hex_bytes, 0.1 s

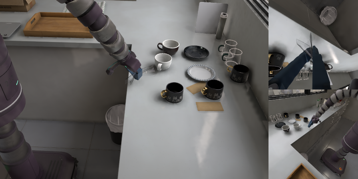R 22 740 990, 34 86 38, -69 -4 72, 2. Camera 1578, 1 64 77, 100 -1 0

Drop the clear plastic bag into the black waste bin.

776824745800800800FFF
